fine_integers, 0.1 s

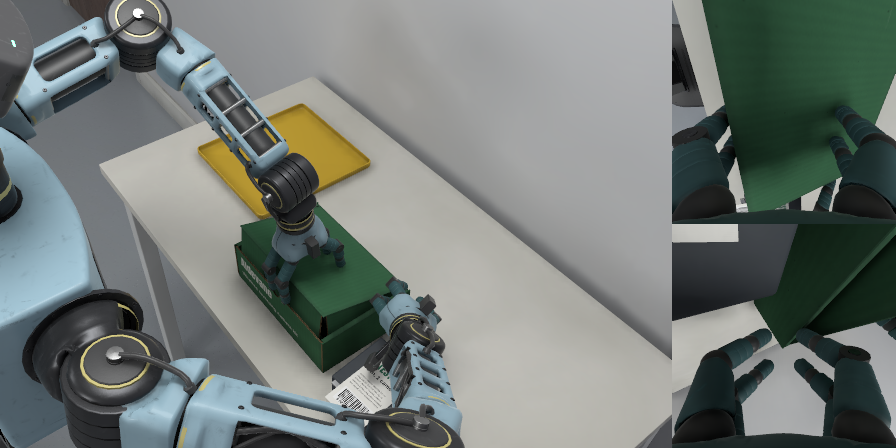R 549 -127 98, 53 64 -56, -37 77 52, 24, tips 19 -20 132, 19 20 131, -19 19 131, -19 -19 131. L 448 11 113, 11 0 -99, 99 0 11, 97, tips 19 59 130, 19 -54 132, -19 -54 132, -19 59 130. Base. Camera 23 -629 1020, 42 56 -72, 80 -60 1
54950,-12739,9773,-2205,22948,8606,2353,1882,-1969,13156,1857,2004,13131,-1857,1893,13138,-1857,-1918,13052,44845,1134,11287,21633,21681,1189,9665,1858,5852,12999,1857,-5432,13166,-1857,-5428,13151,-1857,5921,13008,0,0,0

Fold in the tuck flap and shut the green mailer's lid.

55004,-12700,9252,-2275,22976,8445,887,1882,-2057,13086,1857,1180,12942,-1857,1886,13124,-1857,-1973,13049,42175,1155,10415,21819,21849,785,9029,1857,5423,13131,1857,-5304,13198,-1857,-5298,13184,-1857,5413,13136,-1,-6,0
